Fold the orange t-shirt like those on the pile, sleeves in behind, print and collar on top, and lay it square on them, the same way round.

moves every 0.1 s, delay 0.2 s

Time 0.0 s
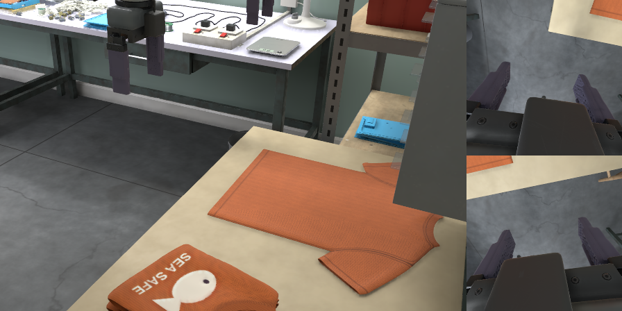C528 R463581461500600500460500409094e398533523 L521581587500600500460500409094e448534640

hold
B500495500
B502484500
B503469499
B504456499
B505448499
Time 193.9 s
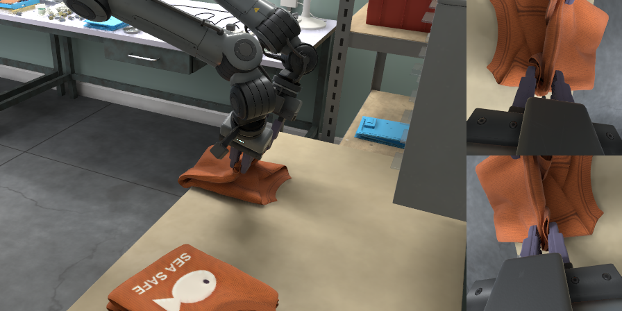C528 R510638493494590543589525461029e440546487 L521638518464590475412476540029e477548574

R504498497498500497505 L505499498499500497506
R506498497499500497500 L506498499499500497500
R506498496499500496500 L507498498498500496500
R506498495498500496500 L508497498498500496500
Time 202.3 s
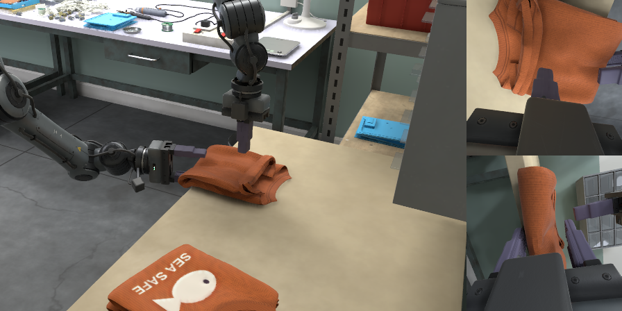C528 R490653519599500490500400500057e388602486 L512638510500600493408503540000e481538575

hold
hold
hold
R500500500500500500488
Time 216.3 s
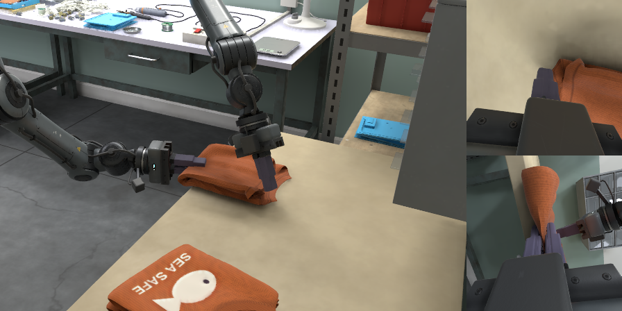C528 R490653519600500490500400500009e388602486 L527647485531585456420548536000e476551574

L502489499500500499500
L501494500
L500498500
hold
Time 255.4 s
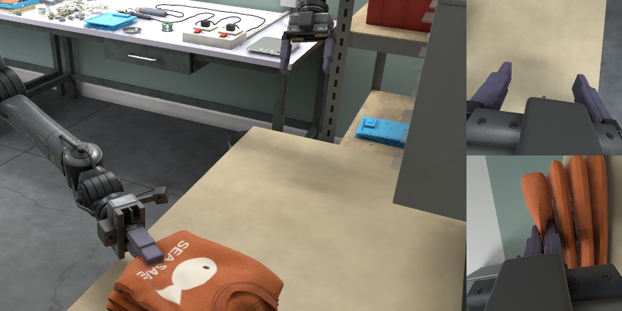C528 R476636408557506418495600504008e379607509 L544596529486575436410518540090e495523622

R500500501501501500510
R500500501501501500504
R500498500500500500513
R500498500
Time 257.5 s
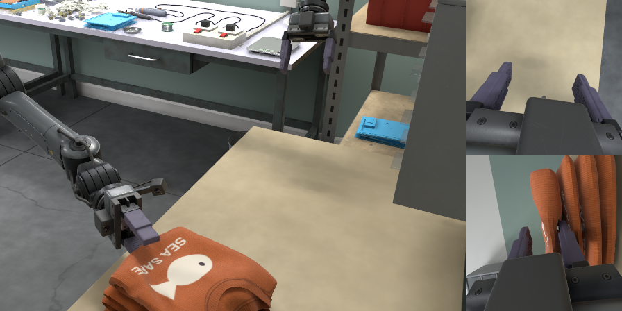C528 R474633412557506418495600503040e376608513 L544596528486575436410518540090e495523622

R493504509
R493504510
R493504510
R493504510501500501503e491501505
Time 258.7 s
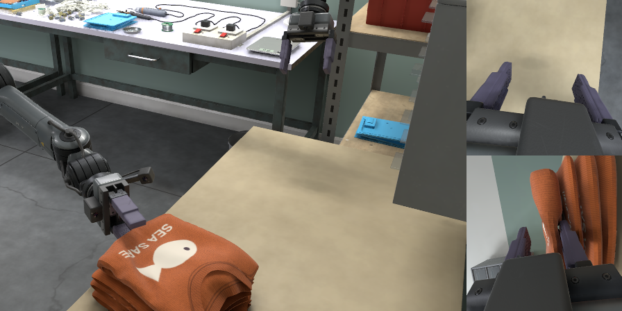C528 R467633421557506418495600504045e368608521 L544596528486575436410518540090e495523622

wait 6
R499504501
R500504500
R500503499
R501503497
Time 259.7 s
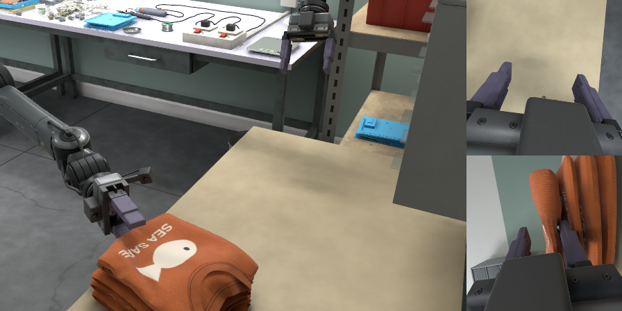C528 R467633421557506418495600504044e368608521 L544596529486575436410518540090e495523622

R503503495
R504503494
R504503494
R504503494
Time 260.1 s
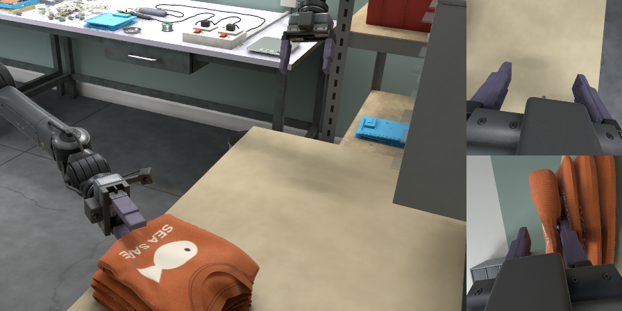C528 R468633420557506418495600504044e369608520 L544596529486575436410517540090e495523622

R504503493
R504503492
R505503492
R505503492
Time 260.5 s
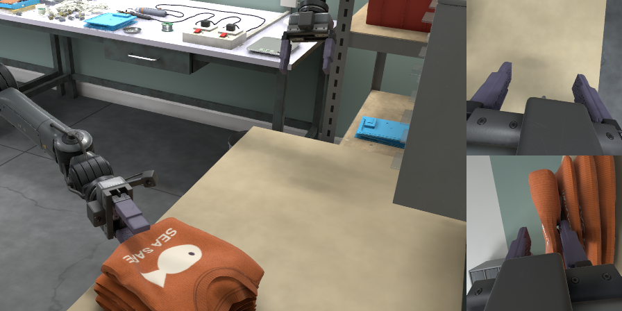C528 R470633417557506418495600504044e371608517 L544596529486575436410517540090e495523622

R505503492
R505503491
R504503491
R504503492
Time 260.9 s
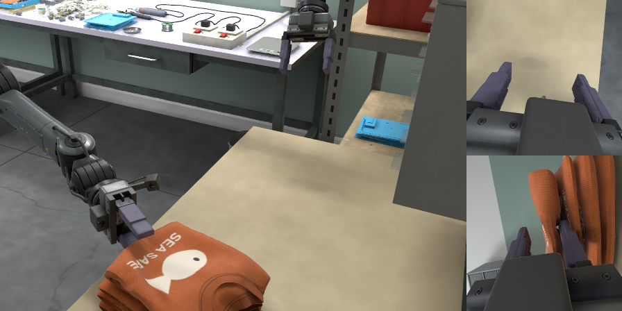C528 R472633414557506418495600504044e374608514 L544596529486575436410518540090e495523622

R504503493
R504503493
R504503493
R504502494
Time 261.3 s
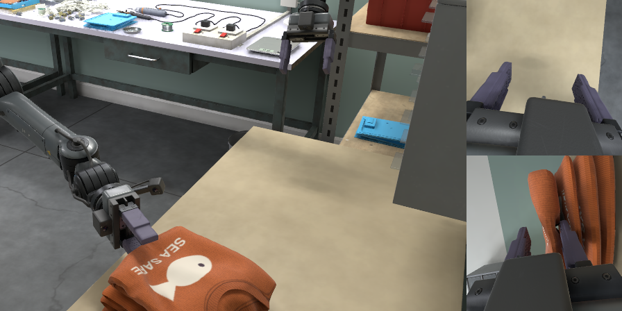C528 R474633411557506418495600504044e376608512 L544596529486575436410518540090e495523622

R503502495
R502502496
R501503497
R501503498
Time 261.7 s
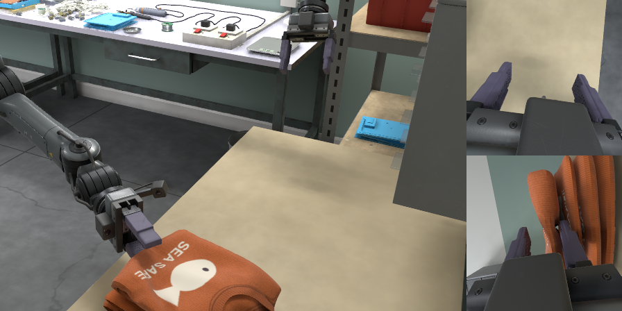C528 R475633409557507418495600504045e377608510 L544596529486575436410518540090e495523622

hold
hold
hold
hold
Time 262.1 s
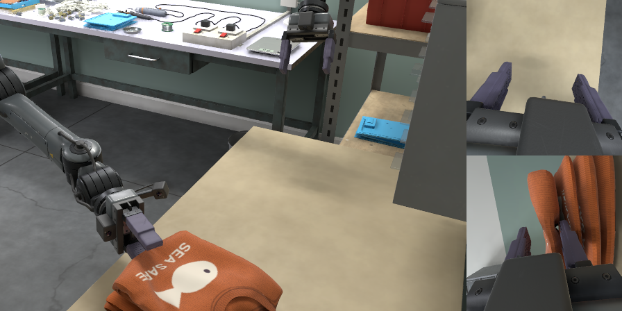C528 R476633408557507418495600504044e378608510 L544596529486575436410518540090e495523622

R500501499501500502500
R500500499503500503500
R500499499504501503500
R500498499504501503500
R500497500504500503500
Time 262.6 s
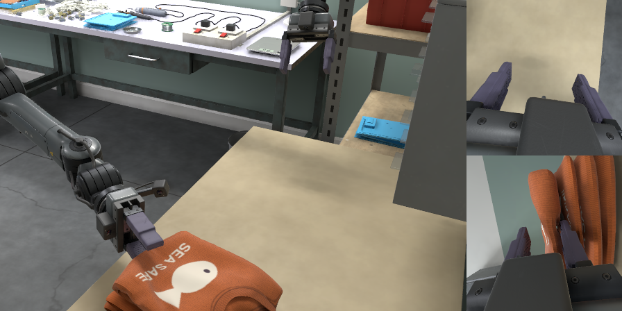C528 R476633408557511419492599507045e378608510 L544596529486575436410518540090e495523622

R499497500503500502500
hold
hold
hold
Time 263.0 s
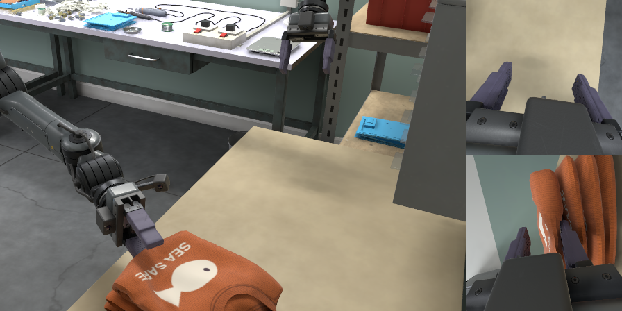C528 R476632408556517419489599513045e378608511 L544596529486575436410517540090e495523622

hold
R500499501
R500498502
R499497502
R498497503
R497498504
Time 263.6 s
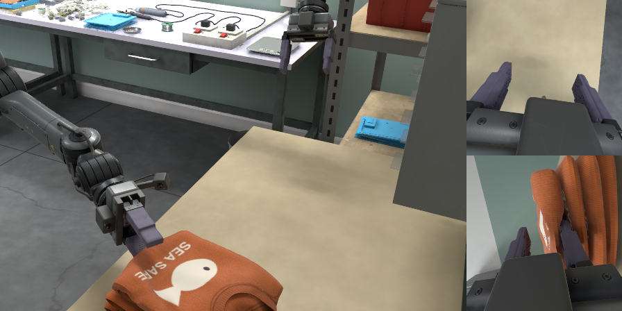C528 R476632408556517419489599512045e378608511 L544596529486575436410518540090e495523622

R497498504
R497499504
R497499504
R497498504
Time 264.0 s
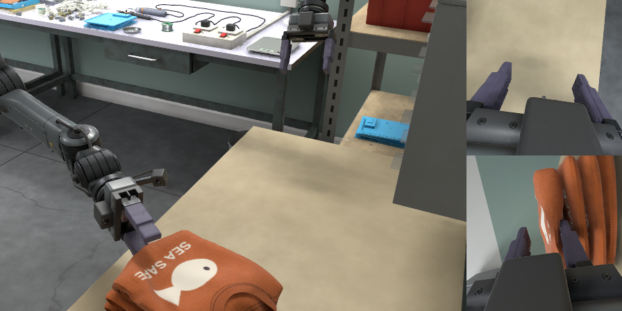C528 R474630410556517419489599513045e377608513 L544596529486575436410517540090e495523622

R498498504
R498500503
R498500502
hold
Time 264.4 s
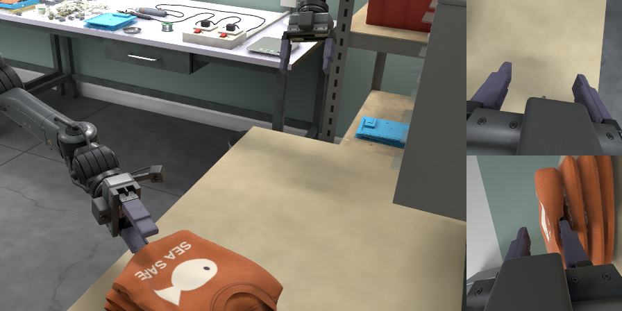C528 R473630412556517419489599513045e376608515 L544596529486575436410517540090e495523622

R499500501
hold
R500500500
hold
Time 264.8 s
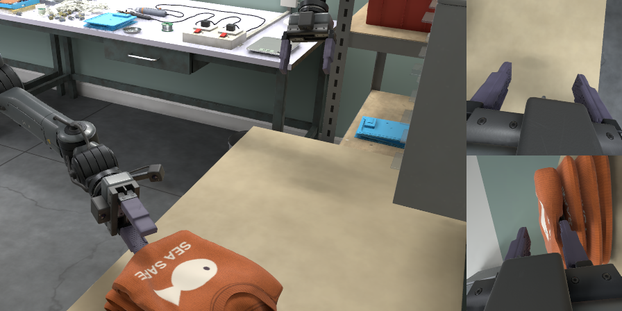C528 R473630412556517419489599513045e375608516 L544596529486575436410517540090e495523622

hold
R499500501
R498500503
R498500504
R498500503
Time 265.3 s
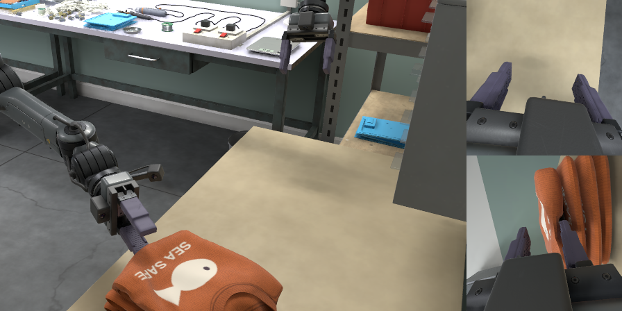C528 R472630413556517419489599512045e375608516 L544596529486575436410518540090e495523622

R498500503
R497500504
R497500505
R497500505
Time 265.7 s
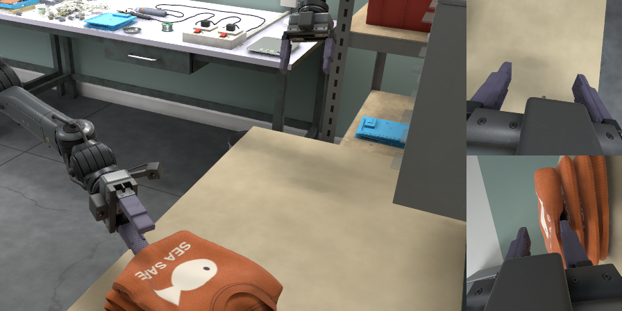C528 R472630414556517419489599513045e374608517 L544596529486575436410518540090e495523622

R497500504
R496500504
R496500505e491501500
R496500507e489501498
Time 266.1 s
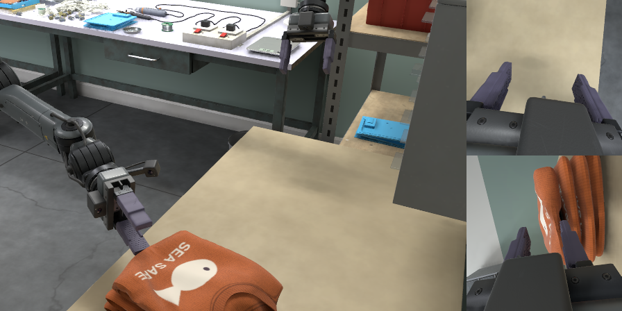C528 R470630416556517419489599513045e372608519 L544596529486575436410517540090e495523622

R496499507e490501499
R496499507e490501500
R496499507
R495498506500499501500
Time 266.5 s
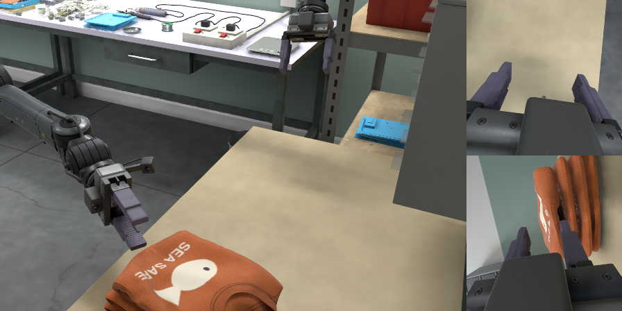C528 R468630419556517419489599513045e368608519 L544596529486575436410517540090e495523622

R495498505500498502500
R496497504500497503503
R496495502500495505500
R496493501500494506505
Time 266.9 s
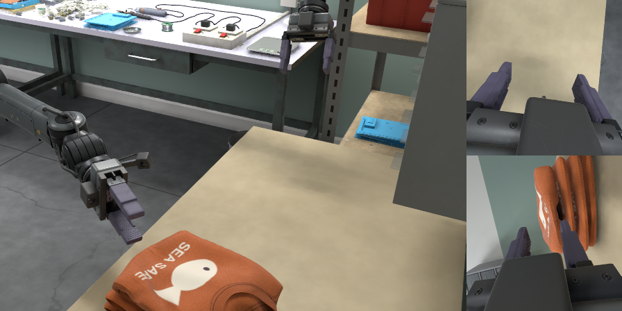C528 R466628422558518420486598512045e364608520 L544596529486575436410517540090e495523622

R496491501499494506500
R496490502499493506506
R497489502500493506500
R497488500499494506500
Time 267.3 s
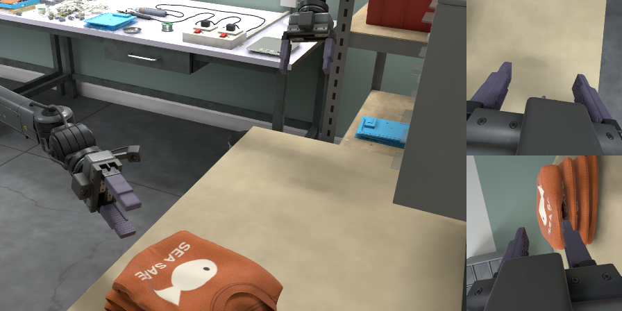C528 R464625423563523426476597510051e357609517 L544596529486575436410517540090e495523622

R497488500499493507500
R497488501500493507504
R497488500500492508500
R498489500499490509500
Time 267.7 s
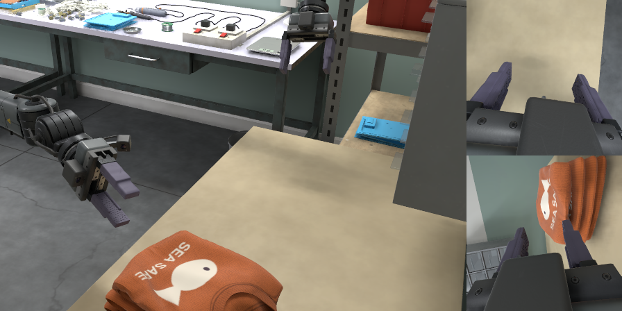C528 R463620423567529432466594506055e353609514 L544596529486575436410517540090e495523622

R499490501499489510500
R499490501499489511505
R499490501499488511500
R498490501499488511500
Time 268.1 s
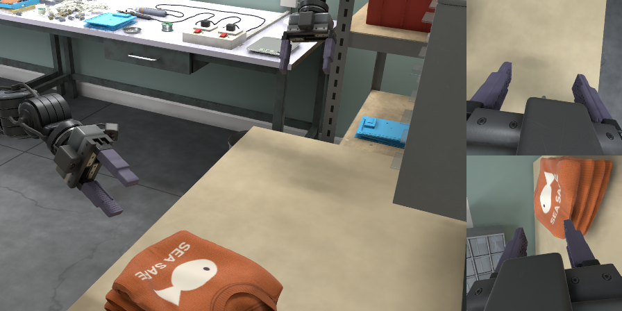C528 R462615424572538442452588499060e348609506 L544596529486575436410517540090e495523622

R497490501499488511500
R498490502500488511504
R499490502500488512500e508495467
R499490501499487512500
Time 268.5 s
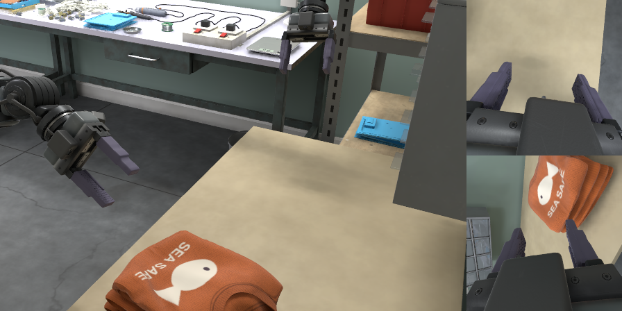C528 R461610424574552456438577486064e346607491 L544596529486575436410517540090e495523622

R498490500499487511500
R497491501500488511505
R498491502500488511500e518483455
R498490501500488511500e511474446
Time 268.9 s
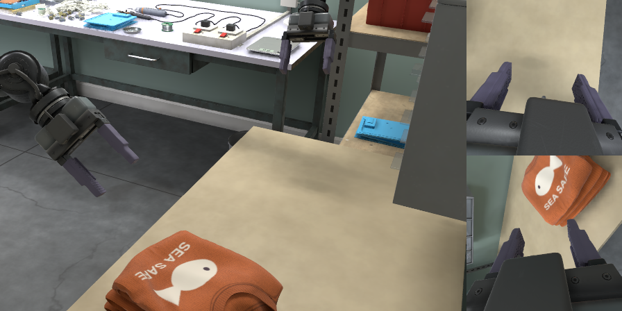C528 R460606425571562467430567474069e351605480 L544596529486575436410518540090e495523622

R497490501500488512500e505467443
R497490501500488512504e495454438
R498491502500488511500e489445439
R497492501500489511500e492443447
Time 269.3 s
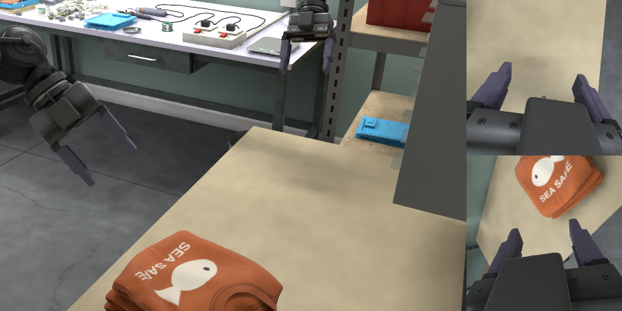C528 R459602425564573478425554460073e356594459 L544596529486575436410518540090e495523622

R496491501500489511500e498444457
R497490501500489511504e503447466
R497491501500489510500e506451474
R496491501500489510500e507454479
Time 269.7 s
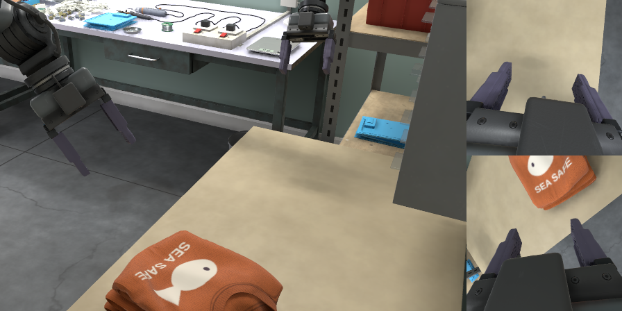C528 R457597425552584488425538446077e354564432 L544596529486575436410518540090e495523622

R496491501500489510500e510456483
R497491500500490510504e512459487
R497491500499491509500e511461490
R497492499499491508500e511465493
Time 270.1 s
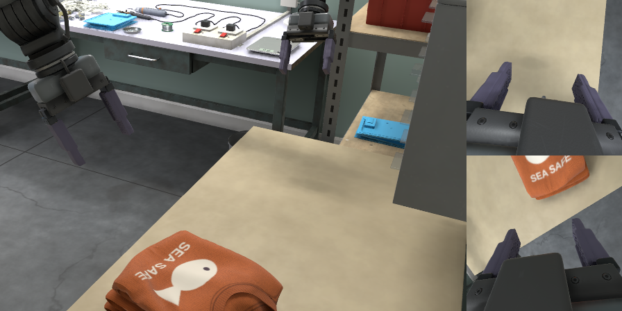C528 R455594425542591494429528435081e356549426 L544596529486575436410517540090e495523622

R497493499500491508500e513468495
R497492500500492508500e513471497
R497491500499492508503e513470498
R498492500499491508500e514468500 Le501499500
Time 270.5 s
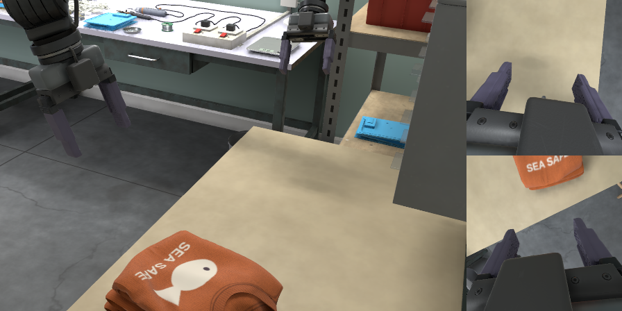C528 R454590425530595498436519426081e361534423 L544596529486575436410517540090e495524622

R497492499499492508500e515470502
R497492499499492508500e516471503
R497492499499492508503e516474504
R497492499499493508500e516476505
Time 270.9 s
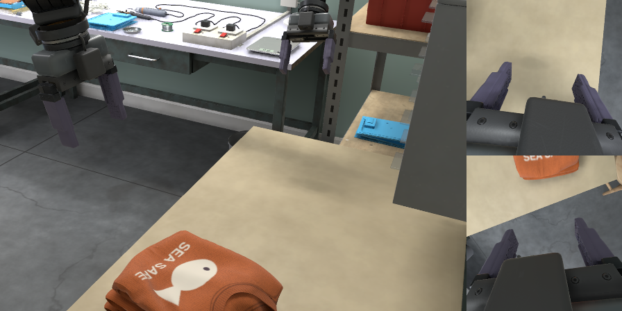C528 R453586425519598500444511418084e367520422 L544596529486575436410517540090e495523622

R497493499500493507500e516476506
R498493499500493507500e514478506
R498493499499493506500e514479507
R498494499499494506500e513482507
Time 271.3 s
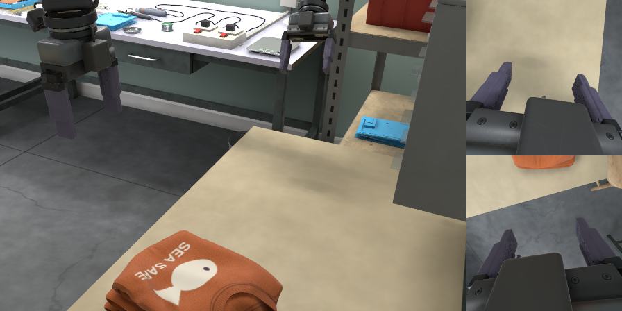C528 R452583424508600501453504412087e373509424 L544596529486575436410518540090e495523622

R498495499500496505503e511487506
hold
hold
hold
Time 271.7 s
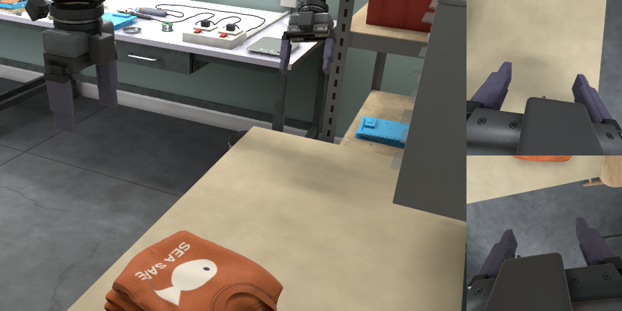C528 R451580424500600501459501409087e379501427 L544596529486575436410518540090e495523622

hold
hold
hold
hold
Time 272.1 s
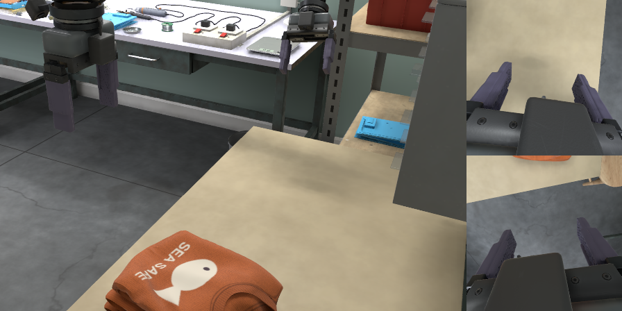C528 R451580424500600501459500409090e379501427 L544596529486575436410518540090e495523622

hold
hold
hold
hold
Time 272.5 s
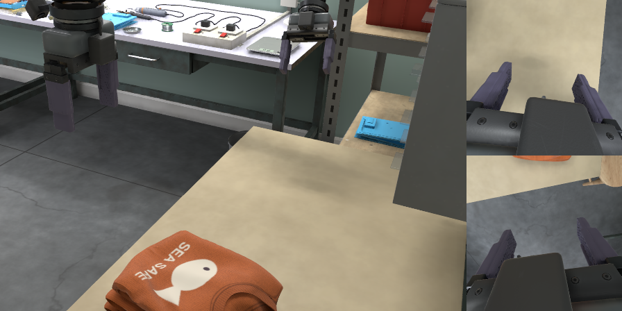C528 R451580424500600501459500409090e379501427 L544596529486575436410517540090e495523622

hold
hold
hold
hold
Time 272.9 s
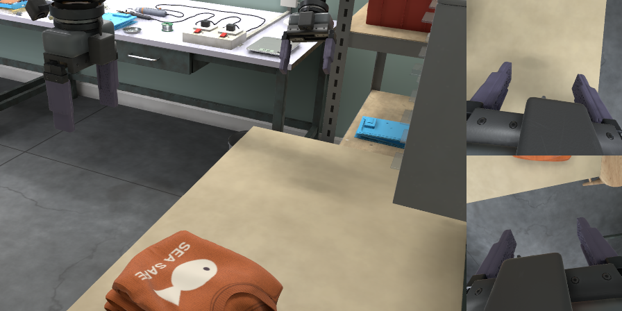C528 R451580424500600501459500409090e379501427 L544596529486575436410517540090e495523622

done
